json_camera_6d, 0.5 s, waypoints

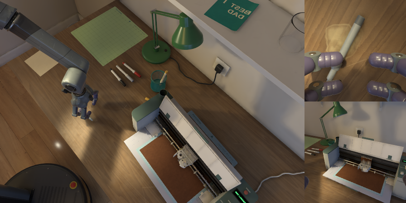R -92 398 601, 44 -67 60, 89 40 -20, 151, tips 22 -87 176, 22 87 176, -22 87 176, -22 -87 176. L -323 32 1190, -3 44 90, 30 -85 43, 32, tips 22 26 156, 22 -26 156, -22 -26 156, -22 26 156. Camera 1122, 3 -44 -90
{"right": {"position": [-0.092, 0.398, 0.601], "rotation": [0.100, -0.623, -0.776, 0.894, 0.399, -0.205], "gripper": 0.151, "thumb": [0.022, -0.087, 0.176], "index": [0.022, 0.087, 0.176], "middle": [-0.022, 0.087, 0.176], "ring": [-0.022, -0.087, 0.176]}, "left": {"position": [-0.323, 0.032, 1.190], "rotation": [-0.953, -0.283, 0.108, 0.301, -0.853, 0.427], "gripper": 0.032, "thumb": [0.022, 0.026, 0.156], "index": [0.022, -0.026, 0.156], "middle": [-0.022, -0.026, 0.156], "ring": [-0.022, 0.026, 0.156]}}

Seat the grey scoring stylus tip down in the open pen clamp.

{"right": {"position": [-0.093, 0.399, 0.600], "rotation": [0.100, -0.623, -0.776, 0.894, 0.399, -0.205], "gripper": 0.151, "thumb": [0.022, -0.087, 0.176], "index": [0.022, 0.087, 0.176], "middle": [-0.022, 0.087, 0.176], "ring": [-0.022, -0.087, 0.176]}, "left": {"position": [-0.353, 0.030, 1.190], "rotation": [-0.784, -0.566, 0.255, 0.620, -0.698, 0.359], "gripper": 0.033, "thumb": [0.022, 0.027, 0.156], "index": [0.022, -0.026, 0.156], "middle": [-0.022, -0.026, 0.156], "ring": [-0.022, 0.026, 0.156]}}
